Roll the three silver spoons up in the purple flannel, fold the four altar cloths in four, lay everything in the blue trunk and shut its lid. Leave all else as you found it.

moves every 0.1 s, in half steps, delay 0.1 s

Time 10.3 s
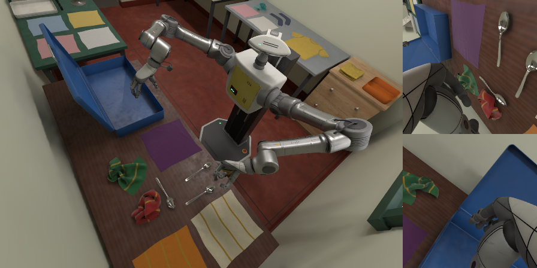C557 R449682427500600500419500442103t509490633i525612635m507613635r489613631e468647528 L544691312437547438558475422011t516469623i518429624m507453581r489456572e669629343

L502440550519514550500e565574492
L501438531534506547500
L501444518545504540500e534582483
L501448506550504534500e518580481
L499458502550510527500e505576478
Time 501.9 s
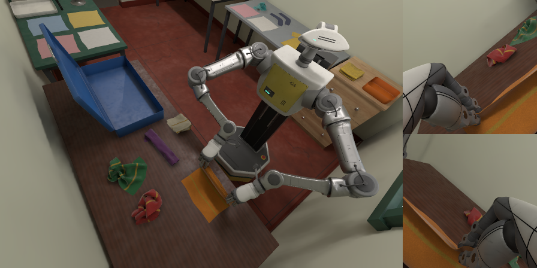C557 R529720337480595477437469428000t516537634i526550634m507554635r489547560e512670446 L559720296472595487586531542000t517456636i526446636m508446637r489454561e682662303

Rt501513496 Lt502484495 B513499500
Rt501513496 Lt502484495
Rt501513496 Lt502484495
Rt501513496 Lt502484495
Rt501513496 Lt502484495
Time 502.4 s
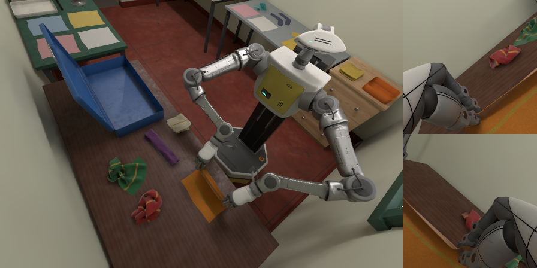C557 R528718336480595476437469429000t516537634i526550634m507554635r489547560e510670444 L558719295472595486585531541000t517456636i526446636m508446637r489454561e680662301

Rt501513496 Lt502484495
Rt501513496 Lt502484494
Rt501513496 Lt502484494
Rt501513496 Lt502484495
Rt501513496 Lt502484495
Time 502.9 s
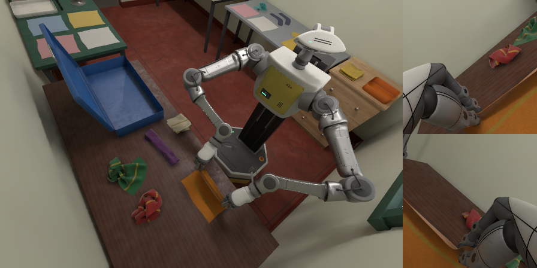C557 R527719336480595476437469428000t516537634i526550634m507554635r489547560e510670444 L557719294472595486586531541000t517457635i526446636m508446637r489454561e680662301

Rt501513496 Lt502484495
Rt501513496 Lt502484495
Rt501513496 Lt502484495
Rt501513496 Lt502484495
R496500499502500497500t501513496 L496500499501500496500t502484494
R485506493510500490500t501513496 L485504493506498487500t502484494m498509495
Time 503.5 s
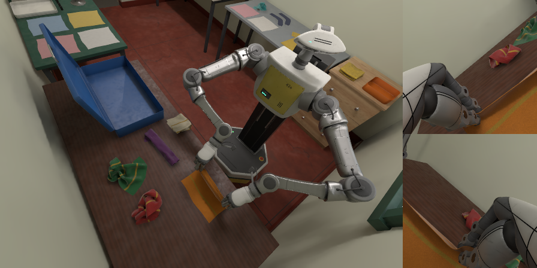C557 R527719336480595477437469428000t516537634i526550634m507554635r489547560e510670444 L557720294472595486586531542000t517456636i526446636m508446637r489454561e679662301

R479510488517500485500t501513496 L477510487510498480500t502484495
R476512486521502483500t501513496 L476512486511498476500t502484495
R477512487520502485500t501513496 L478512485511498476500t502484495
R479512488518500484500t501513496 L480510487510498477500t502484495
R479514488517500485500t501513497 L480512487509496479500t502484495
